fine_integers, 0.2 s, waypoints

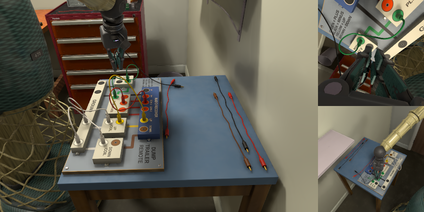R 497 47 131, -17 24 -96, -82 -58 0, 10. Camera 850 -690 493, -21 79 -58, 97 23 -3
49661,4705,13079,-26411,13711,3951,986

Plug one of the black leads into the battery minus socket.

49652,5337,9712,-26132,13894,4072,7
